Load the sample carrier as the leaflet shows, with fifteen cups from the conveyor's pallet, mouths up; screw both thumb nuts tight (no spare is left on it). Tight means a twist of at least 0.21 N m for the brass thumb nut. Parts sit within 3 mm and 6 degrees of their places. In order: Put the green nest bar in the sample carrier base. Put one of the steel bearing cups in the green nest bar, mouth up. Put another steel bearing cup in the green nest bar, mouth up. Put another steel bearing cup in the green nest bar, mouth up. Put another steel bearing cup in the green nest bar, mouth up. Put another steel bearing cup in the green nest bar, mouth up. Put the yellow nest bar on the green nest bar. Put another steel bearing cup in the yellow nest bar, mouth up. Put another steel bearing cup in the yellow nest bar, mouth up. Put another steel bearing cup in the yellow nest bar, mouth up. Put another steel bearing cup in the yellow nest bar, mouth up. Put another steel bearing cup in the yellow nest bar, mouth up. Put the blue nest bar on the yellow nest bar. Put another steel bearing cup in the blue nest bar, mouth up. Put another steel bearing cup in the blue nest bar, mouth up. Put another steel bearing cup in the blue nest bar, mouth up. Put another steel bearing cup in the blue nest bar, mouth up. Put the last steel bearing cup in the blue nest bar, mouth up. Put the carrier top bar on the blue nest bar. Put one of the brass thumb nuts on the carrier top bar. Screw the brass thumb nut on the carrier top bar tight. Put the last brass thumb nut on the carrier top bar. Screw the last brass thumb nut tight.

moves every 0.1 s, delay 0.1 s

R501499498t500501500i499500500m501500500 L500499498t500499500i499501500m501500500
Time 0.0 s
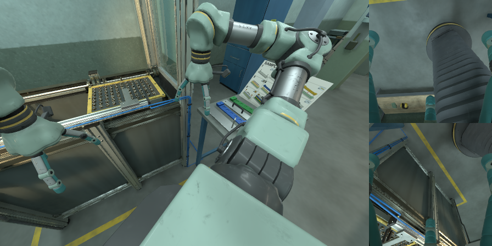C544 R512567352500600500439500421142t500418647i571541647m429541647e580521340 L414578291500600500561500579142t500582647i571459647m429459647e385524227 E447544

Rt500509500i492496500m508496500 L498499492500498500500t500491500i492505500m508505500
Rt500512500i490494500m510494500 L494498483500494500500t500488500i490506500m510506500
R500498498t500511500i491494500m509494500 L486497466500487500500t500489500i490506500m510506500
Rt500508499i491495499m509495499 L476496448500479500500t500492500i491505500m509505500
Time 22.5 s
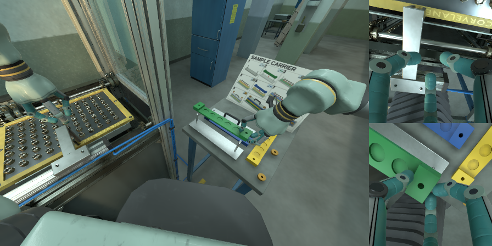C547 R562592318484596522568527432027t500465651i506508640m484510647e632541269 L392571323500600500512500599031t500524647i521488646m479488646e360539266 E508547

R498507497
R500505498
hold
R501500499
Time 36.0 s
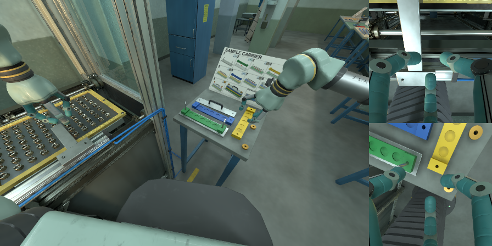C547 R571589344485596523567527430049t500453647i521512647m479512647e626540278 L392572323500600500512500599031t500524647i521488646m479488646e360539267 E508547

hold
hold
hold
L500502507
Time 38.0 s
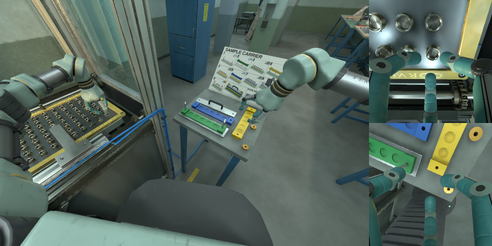C547 R571589343485596522567527430049t500453647i521512647m479512647e626540277 L388608373500600500512500599031t500524647i521488646m479488646e381546302 E508547

hold
hold
hold
L502498499
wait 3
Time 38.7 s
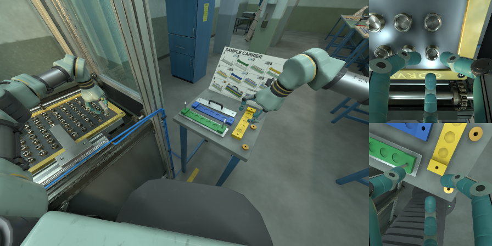C547 R571589343485596522567527430049t500453647i521512647m479512647e626540277 L388608373500600500512500599031t500524647i521488646m479488646e381546302 E508547

hold
L500501499
L500506500
L500512501
L500516501
L500516500
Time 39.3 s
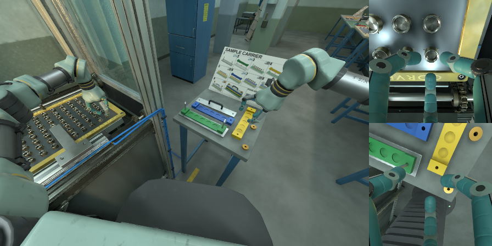C547 R571589343485596522567527430049t500453647i521512647m479512647e626540277 L388610374500600500512500599031t500524647i521488646m479488646e382547303 E508547

L501513499
L501508499
hold
hold
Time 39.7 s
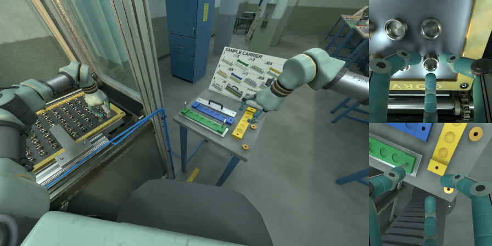C547 R571589343485596522567527430049t500453647i521512647m479512647e626540277 L388615374500600500512500599031t500524647i521488646m479488646e382550303 E508547

hold
hold
Lt500494500i496502501m504502501
hold
Lt500494500i496502500m504502500
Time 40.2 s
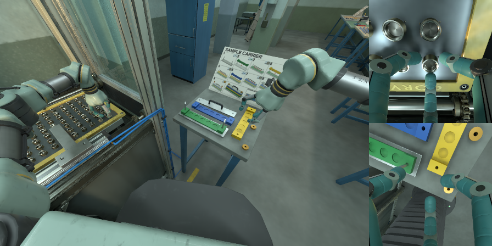C547 R571589343485596522567527430049t500453647i521512647m479512647e626540277 L388616374500600500512500599028t500521647i520489647m480489647e382550303 E508547

Lt500498499
Lt500496498i494503497m506503497
Lt500494497i492505496m508505496
hold
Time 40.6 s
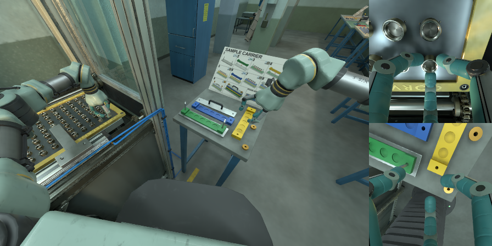C547 R571589343485596522567527430049t500453647i521512647m479512647e626540277 L388616374500600500512500599021t500518646i516490646m483490646e382550303 E508547

Lm507504497
L501495498
L501491498
L500486498
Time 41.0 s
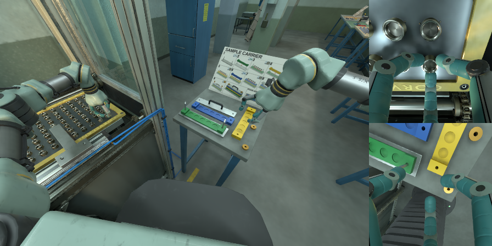C547 R571589343485596522567527430049t500453647i521512647m479512647e626540277 L388615374500600500512500599020t500517646i516491646m484491646e382550303 E508547

L500482498
L501480499
L501481499
L501485499
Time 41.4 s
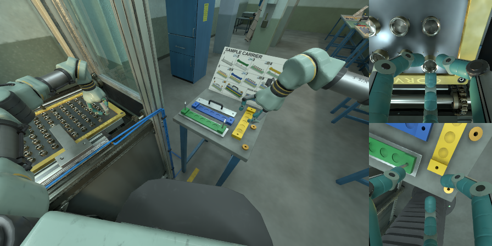C547 R571589343485596522567527430049t500453647i521512647m479512647e626540277 L388610374500600500512500599020t500517646i516491646m484491646e382548303 E508547

hold
L501495498
hold
hold
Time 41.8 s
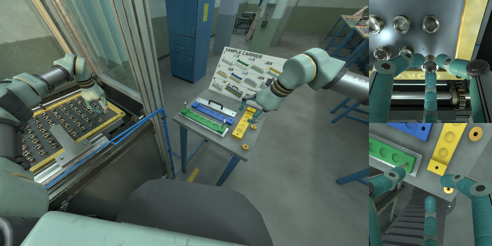C547 R571589343485596522567527430049t500453647i521512647m479512647e626540277 L388608374500600500512500599020t500517646i516491646m484491646e382546303 E508547

hold
L507493491
L515487483500501500500
L528476470500502500500
L539468459500504500500
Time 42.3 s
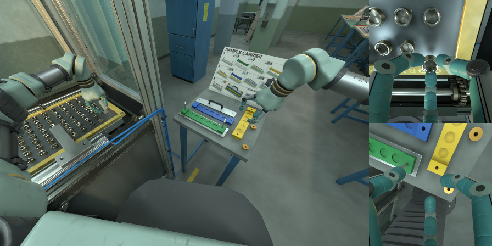C547 R571589343485596522567527430049t500453647i521512647m479512647e626540277 L391606371500600500512500599020t500517646i516491646m484491646e381545301 E508547

L547461450500504500500
L552460445500505500500
L557462443499509499500
L561468443499513499500
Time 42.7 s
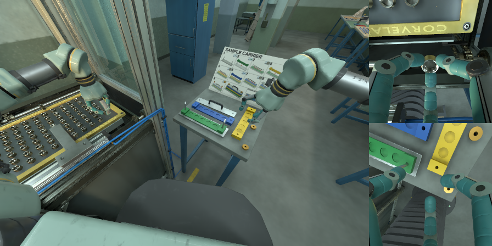C547 R571589343485596522567527430049t500453647i521512647m479512647e626540277 L405594356500600501517499599020t500517646i516491646m484491646e374541294 E508547

L565476445499520500500
L568485446499525500500
L571491447499529500500
L573495448499532500500
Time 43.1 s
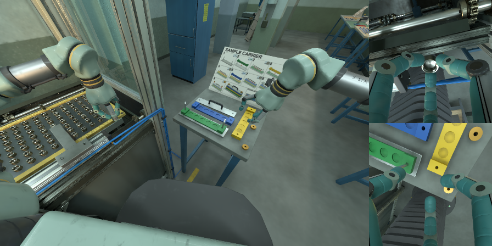C547 R571589344485596522567527430049t500453647i521512647m479512647e626540277 L426587339500600501538499592020t500517646i516491646m484491646e373538292 E508547

L574497448499533499500e530492532
L575498450499534499500i494504497
L576499459499535499500
L577500471499536499500
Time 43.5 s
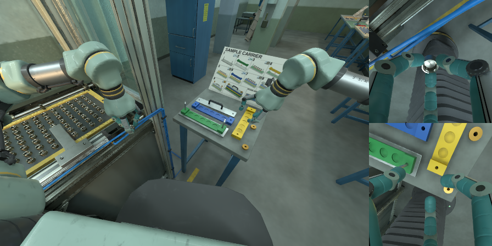C547 R571589344485596522567527430049t500453647i521512647m479512647e626540277 L450586323500600501568500573020t500517646i516491646m484491646e381536301 E508547

L578502491499536499500
L579503509499535499500
L578504525499535500500
L577505535500534500500
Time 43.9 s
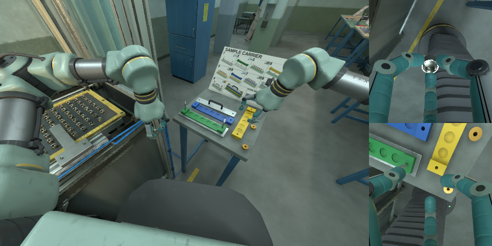C547 R571589344485596522567527430049t500453647i521512647m479512647e626540277 L474587321500600500591500541020t500517646i516491646m484491646e401533316 E508547

L575506542500534499500
L572506547501534499500
L566506554501535499500
L560506560501535499500
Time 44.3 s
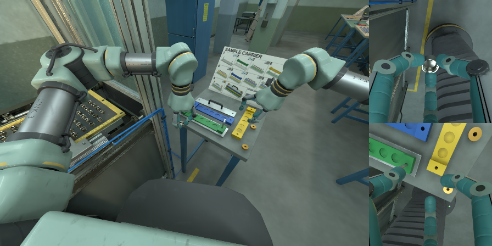C547 R571589343485596522567527430049t500453647i521512647m479512647e625540277 L499589335499600499600501503020t500517646i516491646m484491646e426531325 E508547

L551506565501534499500
L543506568501532499500
L524507570501530499500
L503507571502527499500
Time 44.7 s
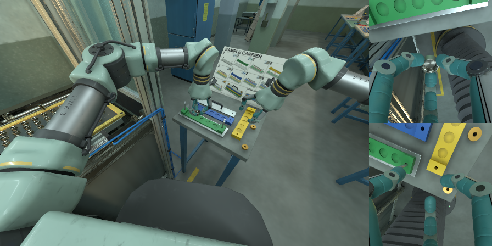C547 R571589343485596522567527430049t500453647i521512647m479512647e625540277 L516592356499600499594500466020t500517646i516491646m484491646e449530327 E508547

L483516567502523499500
L470528560502518499500
L469539544501513499500
L477543526
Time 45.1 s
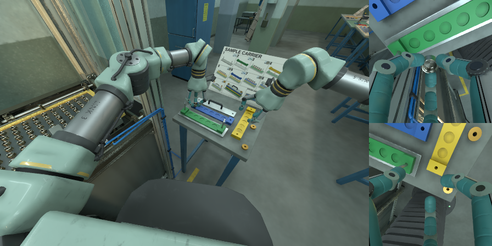C547 R571589343485596522567527430049t500453647i521512647m479512647e625540277 L512598377500600499583500444020t500517646i516491646m484491646e462535326 E508547

L487537511
L494526503
L497514499
hold
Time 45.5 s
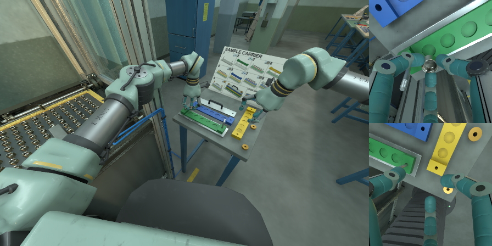C547 R571589343485596522567527430049t500453647i521512647m479512647e625540276 L508610382500600499580500440020t500517646i516491646m484491646e464543327 E508547

hold
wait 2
L498499498
hold
L498502498i495505498
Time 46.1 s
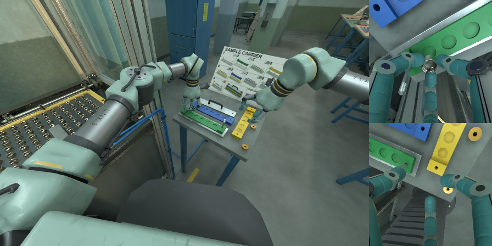C547 R571589343485596522567527430049t500453647i521512647m479512647e625540277 L508611382500600500580500441020t500517646i516491646m484491646e463545327 E508547

L498506498
L497511499
L497514499
L497516499
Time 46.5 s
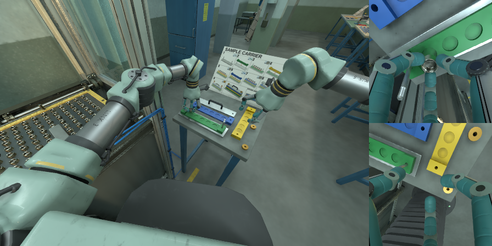C547 R571589343485596522567527430049t500453647i521512647m479512647e625540277 L508614382500600500580500440020t500517646i517492647m484491646e464546327 E508547

L498516498i493504497m505504498
L498513497
L498509497
L498505497
